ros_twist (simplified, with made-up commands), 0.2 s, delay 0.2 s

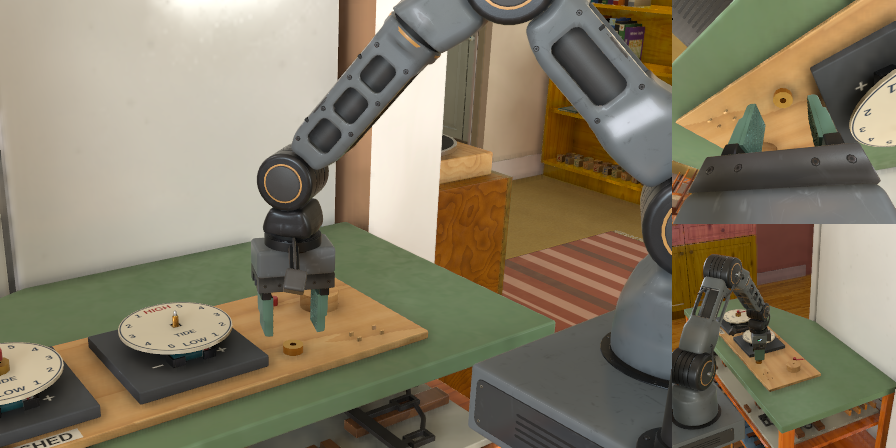R 426 261 57, 1 0 -100, 38 93 0, 54. Base. Camera -388 815 523, 75 -57 -33, -60 -80 2

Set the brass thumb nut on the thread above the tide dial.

twist: {linear: {x: 0.002, y: -0.001, z: -0.026}, angular: {x: -0.03, y: 0.04, z: 0.00}}
gripper: {position: 0.050}
cmd_vel: {linear: {x: 0.000, y: 0.000}, angular: {z: 0.00}}
